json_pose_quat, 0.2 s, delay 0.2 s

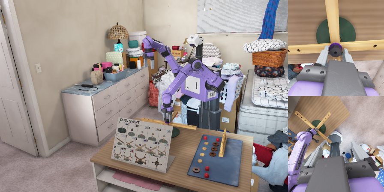R 497 -132 1338, 0 0 -100, 0 -100 0, 94. L 489 101 921, 0 0 -100, 31 -95 0, 47. Base. Camera 1498 1486 1770, -47 -81 -34, -85 52 -6
{"right": {"position": [0.497, -0.132, 1.338], "rotation": [0.000, -1.000, 0.001, 0.000], "gripper": 0.094}, "left": {"position": [0.489, 0.101, 0.921], "rotation": [0.000, -0.988, -0.157, -0.001], "gripper": 0.047}, "base": [0.000, 0.000, 0.000]}

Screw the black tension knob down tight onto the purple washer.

{"left": {"rotation": [0.001, -0.984, -0.180, -0.001], "gripper": 0.021}}
